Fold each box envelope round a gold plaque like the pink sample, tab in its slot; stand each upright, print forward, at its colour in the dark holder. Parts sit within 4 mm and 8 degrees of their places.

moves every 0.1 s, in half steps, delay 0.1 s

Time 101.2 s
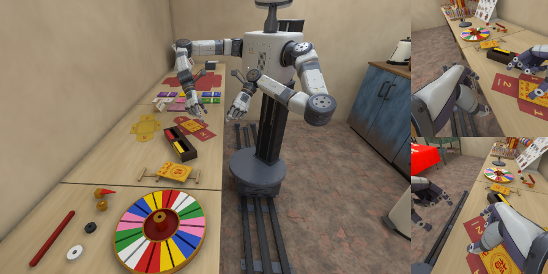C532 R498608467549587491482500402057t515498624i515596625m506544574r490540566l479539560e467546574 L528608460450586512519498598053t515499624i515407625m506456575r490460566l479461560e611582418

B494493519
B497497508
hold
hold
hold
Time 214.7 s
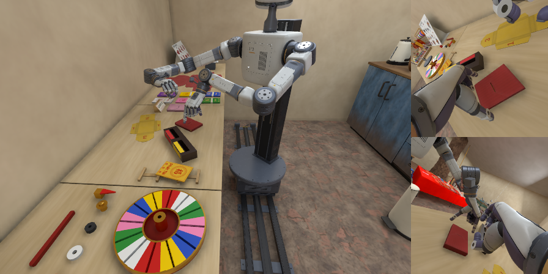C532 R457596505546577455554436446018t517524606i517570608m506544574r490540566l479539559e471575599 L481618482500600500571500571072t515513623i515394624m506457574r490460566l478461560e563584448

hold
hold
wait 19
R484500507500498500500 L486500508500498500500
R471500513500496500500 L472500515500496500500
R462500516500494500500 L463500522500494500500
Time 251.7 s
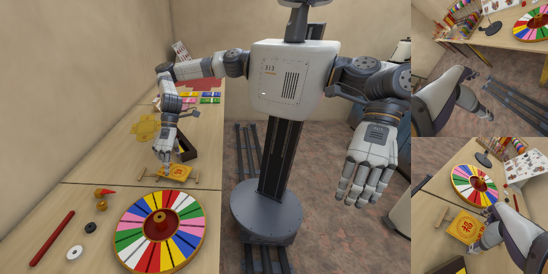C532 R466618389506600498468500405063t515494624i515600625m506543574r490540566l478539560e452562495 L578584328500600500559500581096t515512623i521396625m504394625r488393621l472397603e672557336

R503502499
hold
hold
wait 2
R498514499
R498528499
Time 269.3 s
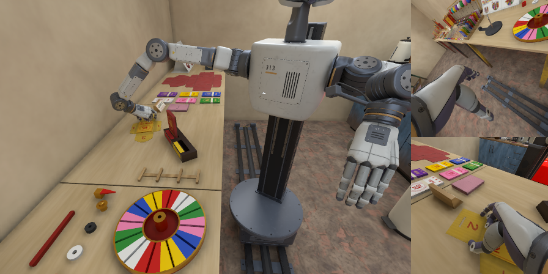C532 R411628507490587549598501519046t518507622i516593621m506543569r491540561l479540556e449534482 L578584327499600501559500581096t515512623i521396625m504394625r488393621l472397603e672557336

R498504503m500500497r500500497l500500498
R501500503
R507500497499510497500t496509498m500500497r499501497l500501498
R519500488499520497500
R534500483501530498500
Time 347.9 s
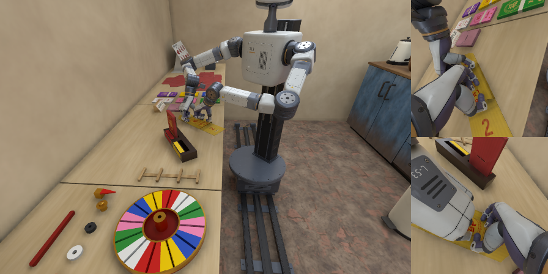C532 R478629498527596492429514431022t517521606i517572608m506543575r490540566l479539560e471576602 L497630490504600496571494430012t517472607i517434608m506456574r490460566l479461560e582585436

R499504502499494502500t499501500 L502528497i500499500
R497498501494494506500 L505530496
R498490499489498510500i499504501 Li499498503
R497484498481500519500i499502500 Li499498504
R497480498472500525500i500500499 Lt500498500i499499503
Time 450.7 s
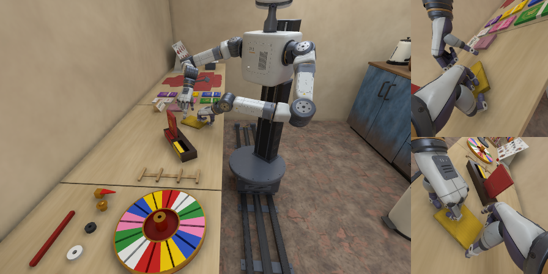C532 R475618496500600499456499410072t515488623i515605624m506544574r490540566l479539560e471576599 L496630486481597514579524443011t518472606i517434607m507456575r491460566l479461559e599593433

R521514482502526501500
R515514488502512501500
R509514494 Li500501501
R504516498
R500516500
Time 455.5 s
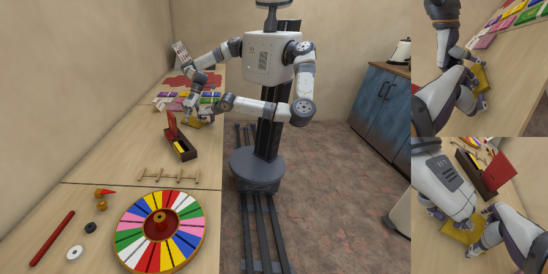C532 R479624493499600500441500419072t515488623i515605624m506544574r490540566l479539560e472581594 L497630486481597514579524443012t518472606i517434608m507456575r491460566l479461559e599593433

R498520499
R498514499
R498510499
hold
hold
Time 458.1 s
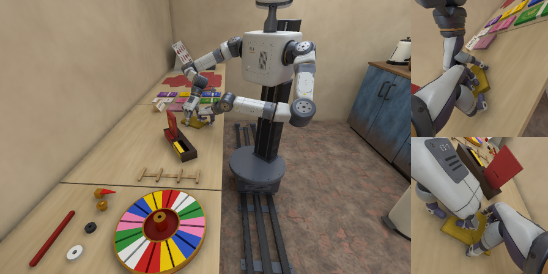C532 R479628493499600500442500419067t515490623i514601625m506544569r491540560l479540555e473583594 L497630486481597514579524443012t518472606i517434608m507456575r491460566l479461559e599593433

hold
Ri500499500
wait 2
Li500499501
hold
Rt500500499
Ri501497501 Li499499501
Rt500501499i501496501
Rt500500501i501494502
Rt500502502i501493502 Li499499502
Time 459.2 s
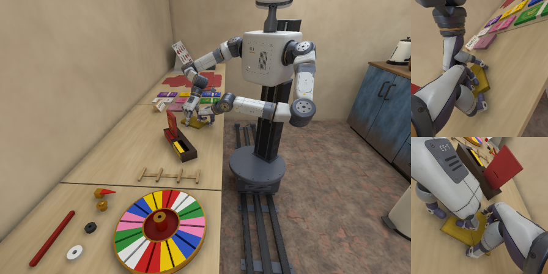C532 R479628493499600500442500419067t515490622i514600625m506544569r491540560l479540555e473583594 L497630486481597514579524443012t518472606i517434607m507456575r491460566l479461559e599593433

Rt500501502i500492502
Rt500502501
Ri500492501
hold
Rt500502501
Ri501492502
Rt500503501i501491502
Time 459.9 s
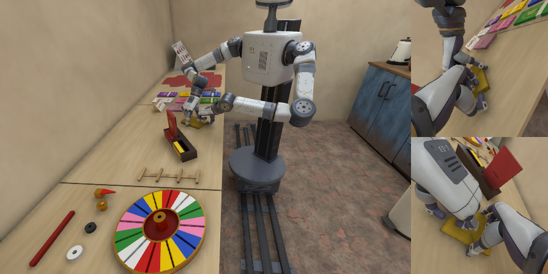C532 R479628493499600500441499419065t514490624i514598625m506544569r491540560l479540555e473583594 L497630486481597514579524443012t518472606i517434607m507456575r491460566l479461559e599593433

Ri501490502 Li499500502
Ri501489502
Rt500503501
Ri500489502
hold
Rt500504501 Li499499502
hold
hold
Rt500504501i501489502
hold
hold
Rt500505502
hold
Li499499503
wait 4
Rt500505501i501490501
hold
Ri500490502 Li500499502
hold
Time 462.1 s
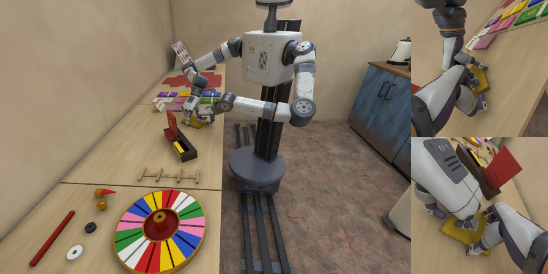C532 R479628493499600500441499419064t515491624i515597626m506544569r491540560l479540555e473583594 L497630486481597514579524443012t518472606i517434608m507456575r491460566l479461559e599593433

Rt499505501i500489502
Rt500506501 Li499498501
Rt500505500i501490501
hold
R502502501
R502498501t499504501i501490502
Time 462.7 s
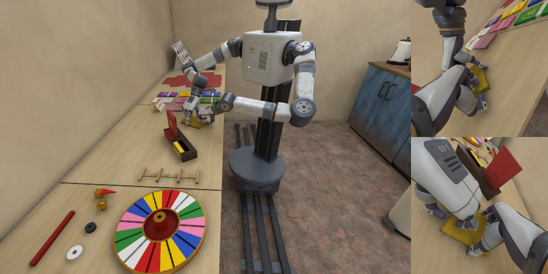C532 R479628493499600500441499419063t515492623i514597626m506544569r491540560l479540555e473583594 L497630486481597514579524443012t518472606i517434607m507456575r491460566l479461559e599593433

R500496500i501489502 Li499499502
R500494500
R500494500
hold
hold
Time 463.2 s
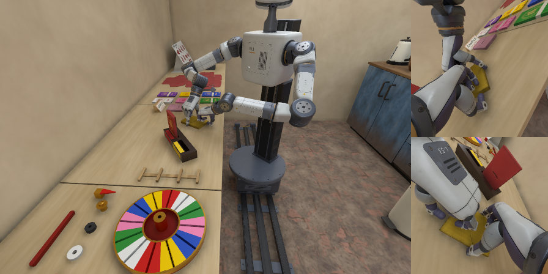C532 R479627493499600501441500419063t515492623i514596626m506544569r491540560l479540555e473582594 L497630486481597514578524443012t518472606i517434607m507456575r491460566l479461559e599593433

R501496498
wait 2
Rt500518503i501486502m500500505r499500505l500499504
Rt501535502i502471501m500500502r499500503l500500502 Li499498503
Rt502551497i503455496m500500498r499501499l500501499
Rt502550496i503452495m500500497r500500497l501501497
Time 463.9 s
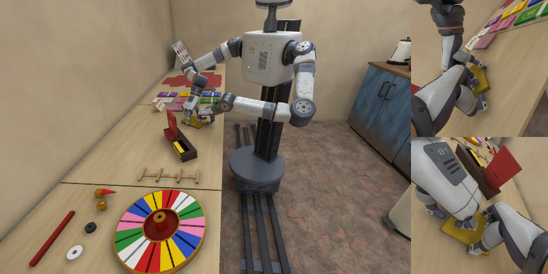C532 R479627493500600501441500419060t515495624i515596626m506544571r490540563l478540557e473582594 L497630486481597514578524443012t518472606i517434607m507456575r491460566l479461559e599593433

Rm500500497r500500497
Ri504453496m500500497r500501497l501501498
Rr500501497l500501498
Rm500500497
Rm500500497r500501498l500500498
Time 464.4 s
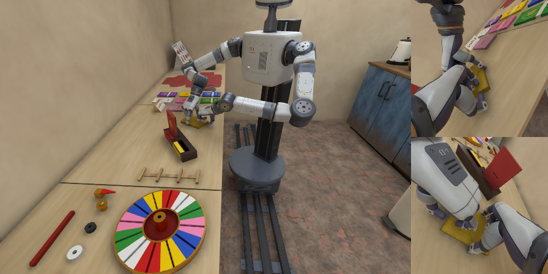C532 R479627493500600501442500419060t514495624i514596626m506544566r490541558l478541553e473582594 L497630486481597514578524443012t518472606i517434608m507456575r491460566l479461559e599593433

hold
hold
Rm500501499r500501499l500501499
R498496499
hold
Li499497503
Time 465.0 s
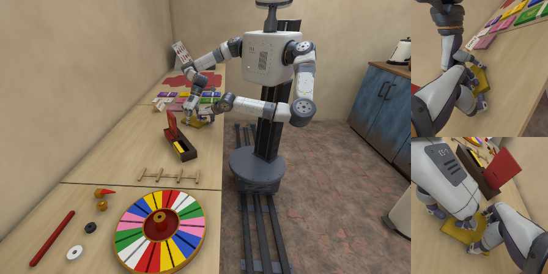C532 R479627493500600501442500419060t514495624i514596626m506545563r490543556l478542551e473582594 L497630486481597514578524443012t518472606i517434608m507456575r491460566l479461559e599593433

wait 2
Rt501530501i502471501
Rt500505501i500495501
R500500500t500498500i500502500
Rt500497500i500504500
Rt500495499i500506498m500500502r500499501l500499501
Ri501506498m500499506r500498504l500500503
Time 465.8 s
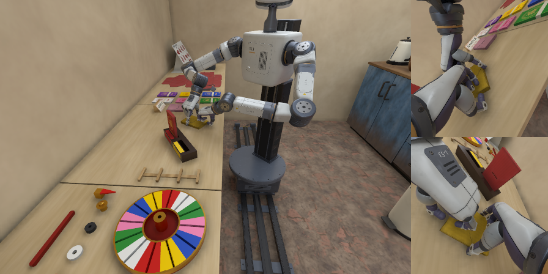C532 R479626493499600500442500419065t514492624i514599626m506545563r490543556l478542551e473582594 L497630486481597514578524443012t518472606i517434608m507456575r491460566l479461559e599593433

Rm500500506r500499504l500499504 L500510500
Rm500500506r500499503l501498506
Rm500500506r500499506
Rt501500500i500505499r500499505l500499502
Rr500500504l500500502
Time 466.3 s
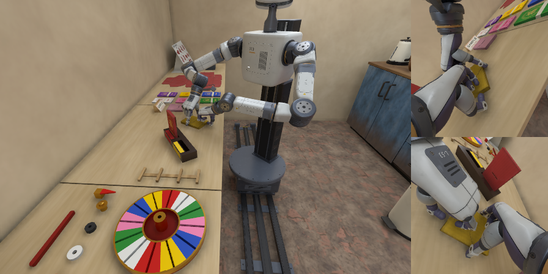C532 R480626493499600500442500419069t514488623i515601625m506544571r490541561l478540557e473582594 L497630486481597514579524443012t518472606i517434608m507456575r491460566l479461559e599593433

Rr500500502 Li499498502
hold
hold
hold
Rl501499501
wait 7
Li499499502
R498502499
hold
hold
hold
hold
hold
hold
Li500499501
hold
hold
hold
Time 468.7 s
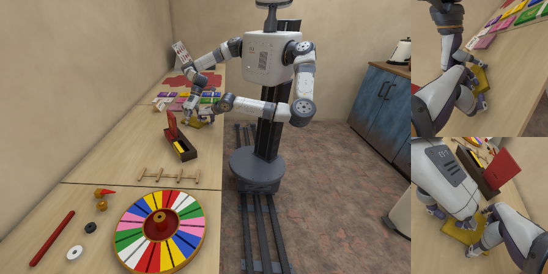C532 R479627493499600501442500419071t515488623i515606623m506544574r490540566l479539560e473582594 L496630486481597514579524443012t518472606i517434608m507456575r491460566l479461559e599593433

Li499500502
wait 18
R497494501498502499500 L500502500
R496486502 L501496498
R490480505499492497500 L501488498
R481478507500476500500e489468521 L503480499
R474480512497460501500 L503472499i500501499
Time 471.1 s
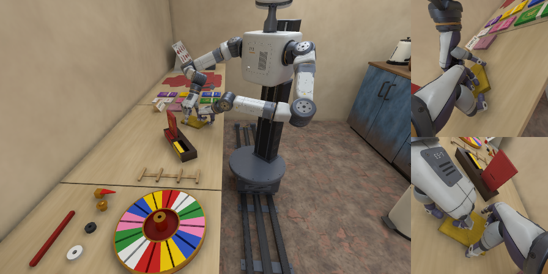C532 R478624493501600500444500417071t515488623i515606623m506544574r490540566l479539560e472581595 L497629486481597514579523443012t518472606i517433609m507456575r491460566l479461559e599592433

R468484518493448503500 L500470500
R464484524489442503500 L497472501
R460482529485438502500 L495480504500498500500i500500499
R462480531480440502500 L495486504498486499500
R465480530477442500500 L494488506498472496500
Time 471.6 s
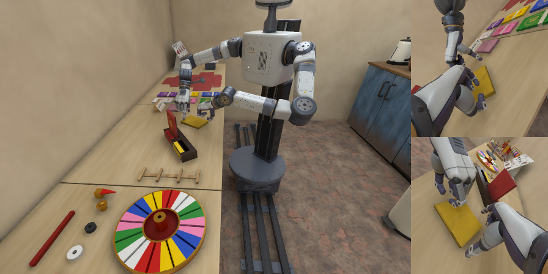C532 R470619499500600492489492401071t515488623i515606623m506544574r490540566l479539560e471572608 L496623486481597514580523444012t518472606i517434608m507456575r491460566l479461559e598590432

R468476529475444499500 L489490507497460493500
R468472529474444496500e512518522 L483492508497452493500
R469468528472444492500e512534503 L479494511495444492500
R468462529466440486500 L476494511496436491500
R465454530462438481500 L472494511499430490500
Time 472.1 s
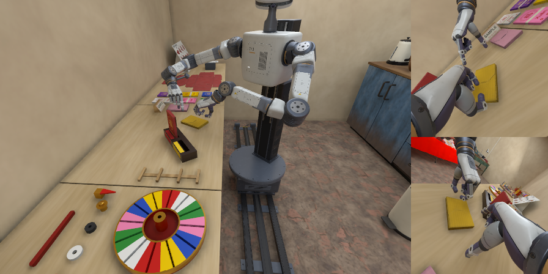C532 R461611506515594470539466414071t515488623i515606623m506544574r490540566l479539560e474575614 L492620488484599502598516485012t518472606i517434608m507456575r491460566l479461559e591594438

R466446528463438477500 L473496509500428488500
R471444524466440474500 L473498509500428488500
R477448518473450476500 L472498511502428489500
R483460513481462481500 L470500510502428489500e423502570
R491476506490478489500 L472498511505428489500e425494571
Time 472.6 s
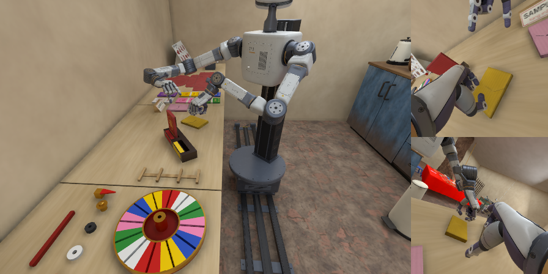C532 R455598512548578460560437451071t515488623i515606623m506544574r490540566l479539560e471578597 L486620490494600497589507546012t518472606i517434608m507456575r491460566l479461559e574599454

R499490502 L473498509505430489500e429482564
L479498508504442493500e442472544
L485498505503458495500e456468525
L492500502502476497500e476478511
hold
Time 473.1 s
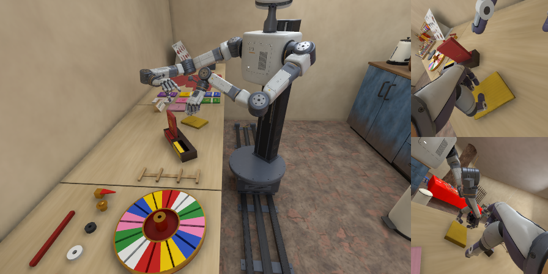C532 R455596512551576461561435454071t515488623i515606623m506544574r490540566l479539560e471578594 L481619492500600500562500579012t518472606i517434608m507456575r491460566l479461559e562594463

hold
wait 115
Li500500502
Lt500505507i499493509m499499506r499501503
Lt501518516i499480516m498493527r500502518l501504509
Lt499531517i502467515m498467546r497480547l500495534
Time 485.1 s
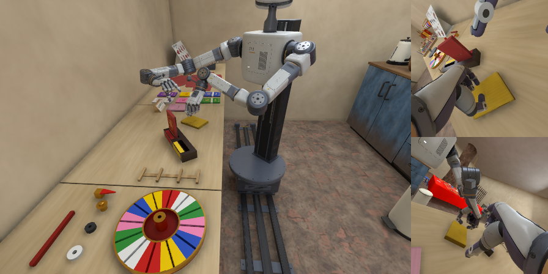C532 R455596512551576461561435454071t515488623i515606623m506544574r490540566l479539560e471578594 L481619492501600500560500580016t518474610i517430614m506456578r490461568l479461560e561593464

Lt499532511i503472508m498443543r496447552l496465548
Lt498524502i505484501m498444524r496434536l490436534
Lt498512498i503493498m501471505r500450511l492442512
Lm501487499r501480499l497467496
Lr501492498l501489496
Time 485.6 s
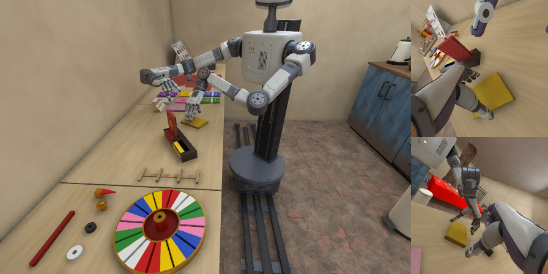C532 R455596512551576461561435454071t515488623i515606623m506544574r490540566l479539560e471578594 L481619492501600500560500580096t516511623i521397625m504398625r487397622l471401605e561593464

Lm500495500l501494497
Ri501500500m500500503
Ri503500500m499501517r500499509l500499503 Lr500499500
Ri504500500m498519539r498507535l501499520
Ri505500501m498551547r496537553l497518543
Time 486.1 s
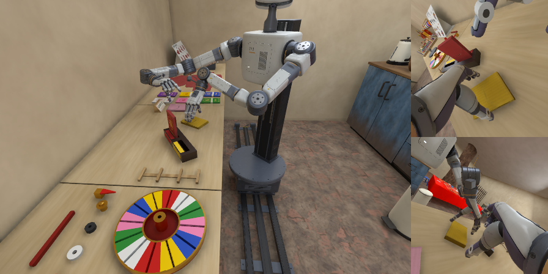C532 R455596512551576461561435454072t515488623i518605624m505545592r491538578l479537565e471578594 L481619492501600500560500580096t515512623i521398625m504394625r487393621l472395602e561593464

Rm499555535r495562545l493553543
Rm500545513r497555523l490563524
Rm500522501r502531504l495549501
Rm500509499r502514498l500520494
Rr501508498l501508496
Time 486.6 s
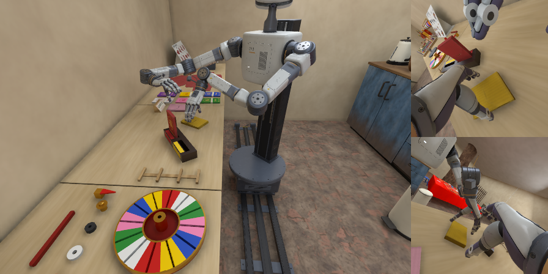C532 R455596512551576461561436454096t515488623i521605624m504605626r487600623l471600605e471578594 L481619492501600500560500580096t515512623i521398625m504394625r487393621l472395602e561593464

Rt500512501i500494501m500493499r500496499l501494503 L502502501
Rt500517501i500489501m500489499r500489500l500491504 L504518500499502502500e506498487
Ri500486501m500489500r500488500 L506532499e510496480
R500500500t500512500i500489500m500487500r500489500l500491503 L504538498e510500485
Rt500513500i500489500m500487500r500489500l500490502 L501534498502500501500
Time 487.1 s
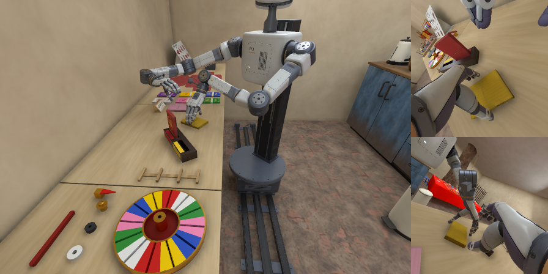C532 R455596512551576461561436454072t515505624i521591626m504593625r487592622l472592608e471578594 L482624492500600499561501579096t515512623i521398625m504394625r487393621l472395602e562593462

Rt500508500i500489500m500488500r500488500 L500526500
Rt500506500i500489500m500489500r500489500l500494500 L500518500
Rt500504500i500496500m500495500r500495500l500495500
Rt500499500m500499500r500497500
Rt500510499i500495499m500498500 Li500496499
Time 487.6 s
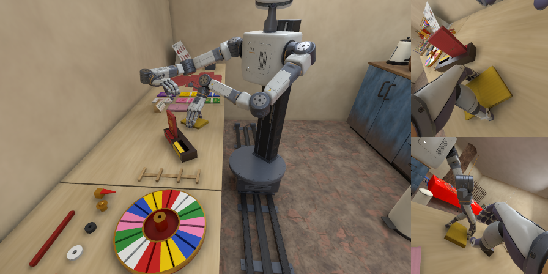C532 R455596512551576461561436454049t515515624i521580626m504579625r487579622l472581609e471578594 L482628492499600500561500579096t515512623i521397625m504393625r487393621l472395602e563594462

Rt500499500i500499500m499500500
Rt500511499i500494500m500496500
Rt500497500i500501500m500499500
hold
Ri500502500 L502502501
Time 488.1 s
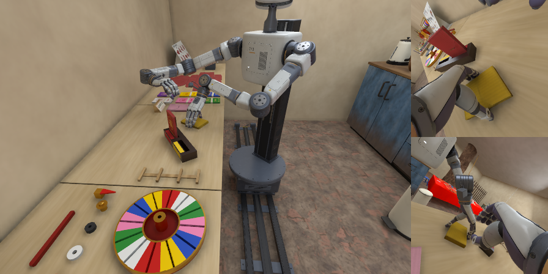C532 R455596512551576461561436454041t515520624i521576625m504577625r487578622l472580609e471578594 L482628492499600500561501579096t515512623i521394624m504393625r487393621l472395602e563594462

hold
Li500501500m500501500
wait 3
Lt500492501i500507501m500506500r500505500l500503502
hold
Lt500494501m500506500r500505500l500503502
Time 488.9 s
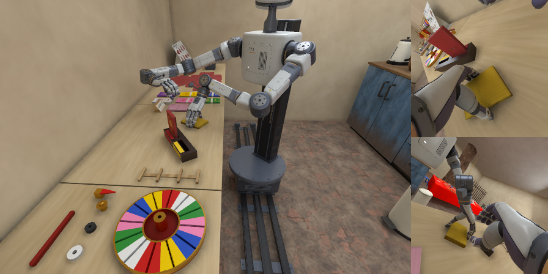C532 R455596512551576461561435454046t515516624i521577625m504577625r487578622l472580609e471578594 L482628492499600500561501579096t515508624i521398625m504395625r487396622l472397603e563594462

L500500500t500497501m500502501r500506500l500504502
Lt500492502i500505501m500502501r500507500l500506503
Lt500487502i500507502m500503501
Lr500501500
Lt500485502i500507502m500504501r500502501
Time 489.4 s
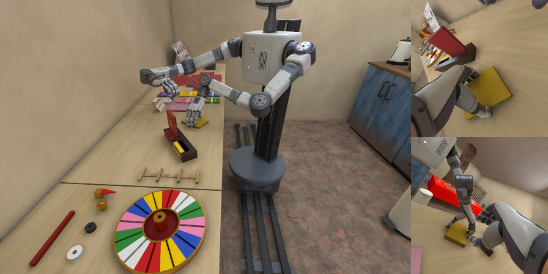C532 R455596512551576461561436454046t515516624i521577625m504577625r487578622l472580609e471578594 L482628492499600500561501579091t516505624i521401625m504397625r487401621l472404607e563594462

Lt500484501i500509501m500505500r500503501
Li500510501
Lt500485501i500511501
Lt499489501i500508501m500501500r501502500
L500498500t499492501i500506501m500500501
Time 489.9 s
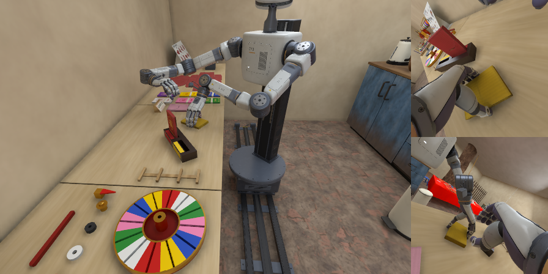C532 R455596512551576461561435454046t515516624i521577625m504577625r487578622l472580609e471578594 L482628492499600500561501579088t516503624i521401625m504399625r487400621l472404607e563594462

L500492500t499494501i500505501m500499500
L500484500t500496501i500504501
L500478500502500501500t500496501
L503478499508500510500t500497501i500503501
L505482496514500518500
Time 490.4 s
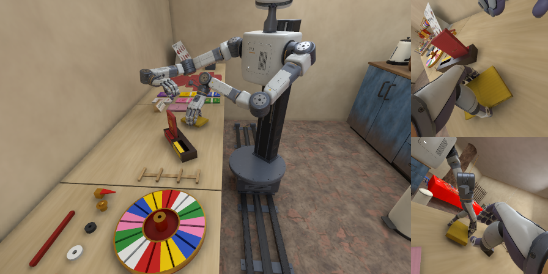C532 R455596512551576461561435454046t515516624i521577625m504577625r487578622l472580609e471578594 L482625492499600501561500579091t515505624i521401625m504398625r488400621l472404607e563594461

L509482494522500528500t500494501i500504501r500502501
R503500499 L510478492527500536500t501490501i500506501m500501500
R515500491 L510478492529500540500t501487501i499507501m500502500e567532464
R528500482 L510478492529500540500
R541502472 L509480494529500537500t500491501i499506501r500501500
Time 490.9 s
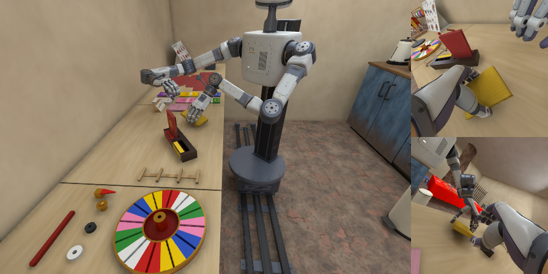C532 R457596511551576461561435454046t515516624i521577625m504577625r487578622l472580609e471578595 L483620491472594521561501579089t516504624i521401625m504399625r488400622l472404607e574600454

R552502466e504510509 L509482494531500538500t500494501i500505501m500500501
R556502464 L509482494531500538500t500495501i500504501
R554500466 L509482494529500537500t500496501m500499501r500501500
R546500472 L506484494523500531500t500497501i500503501m500499500
R532500480 L504490498518500523500t500496501i500504501e542516498
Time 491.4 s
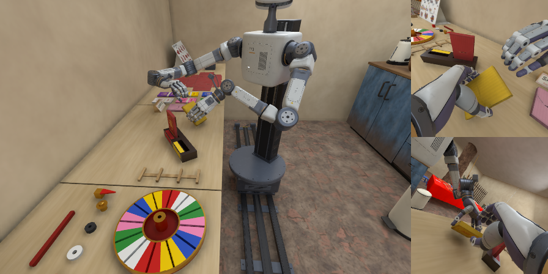C532 R469597503551577461561436454046t515516624i521577625m504577625r487578622l472580609e472581596 L484614490445572542561500579090t515505624i521400625m504399626r488400622l472404607e592609450

R516502489 L501494498510500514500t500492501i500506501m500501500r500502500
Lt500487501i500508501m500502500
L500500500t501484502i500509502m500503500r500503501
Lt500486502
Lt500490501i500507501r500502501
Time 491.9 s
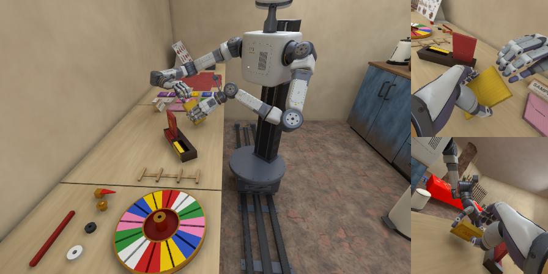C532 R472597500551576461561436454046t515516624i521577625m504577625r487578622l472580609e473582596 L484613490439564547561500579088t515503624i521400625m504400626r487400622l472404607e598611450

Lt500492501i500507501m500501500
R502500501500502500500 Lt500490501i500508501
R507500504494508506500 Lt500491501i500506501r500501500
R512502507485516512500 Lt500493501i500505501m499500500
R519506512479524518500 Lt500494501
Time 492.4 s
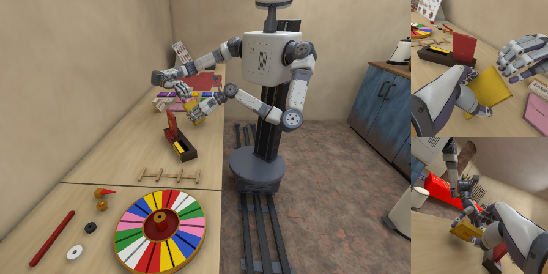C532 R473597501548577457561436453046t515516624i521577625m504577625r487578622l472580609e473582598 L484613490439564547561500579089t515504624i521401625m504400626r487400622l472404607e598611450

R522508514476528520500 Lt500495501i500504501m500499500r501500500
R519506512478524520500e522502575 Lt500496501r500501500
R514504508483518515500
Lt501494501i500505501
R504502500496504502500 Lt501490501i500506501m500501500
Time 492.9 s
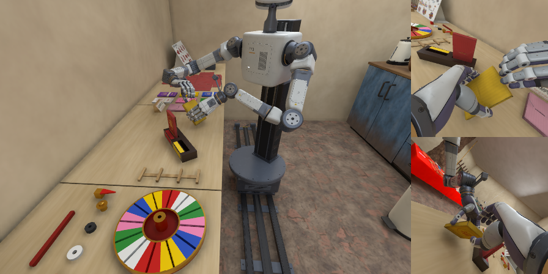C532 R476598502526573437561437452046t515516624i521577625m504577625r487578622l472580609e478584615 L484613490439564547561500579090t515505624i521401625m504399626r487400622l472404607e598611450

R500500500 Lt501488501i500507501m500502500
R500500500500500500500 Li500508501r500502500
Lt500491501i500507501m500501500
R500504496t500505500i500495500m500495500r500495500l500495500 Lt500495501i500505501r500501500
R505514489 Lt500496501i500504501m500499500
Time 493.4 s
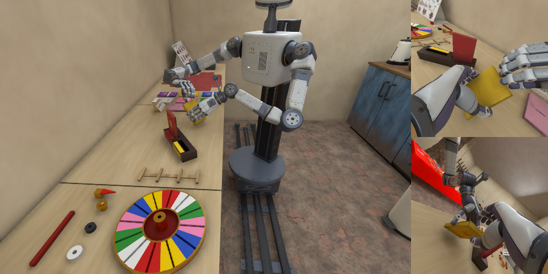C532 R477598502525573437561437452046t515516624i521577625m504577625r487578622l472580609e478584616 L484613490439564547561500579089t515504624i521401625m504400625r487400621l472404607e598611450

R507524481i500495500r500494500 Lt500496501
R511530474t500503500i500495500m500495500r500494500l501495500 Lt500496501i500503501
R511530474t500503500i500495500m500495500r500494500l501495500
R509526478i500495500r500494500l500495500 Lt500494501i500504501r500501500
R506516487t499503500i500495500m500495500r500494500l500495500 Lt501491501i500506501m500501500r500502500
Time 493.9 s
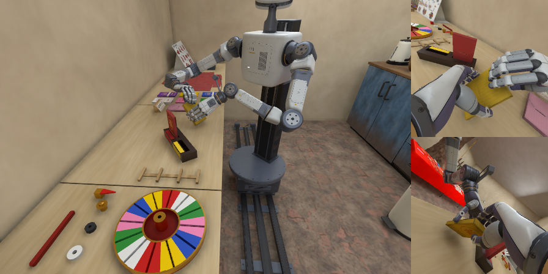C532 R479605497526573437561437452031t516522624i521569625m504569625r487569622l473572609e479588612 L484613490439564547561500579091t515505624i521401625m504399625r487400621l472404607e598611450

R503506495t499503500i500495500m500495500r500494500l500495500 Lt501489501i500507501m500502500
R501502498t500503500i500495500r500494500l500495500 Lr500503501
Rt500504500i500495500m500495500r500494500l500495500 Lt500492501i500506501m500501500
Rt500504500i500494500m500495500r500494500l500495500 Lt500494501i500505501r500502501
Rt500504500i500494500m500495500r500494500l500494500 Lt500495501i500504501m500499500r500501500
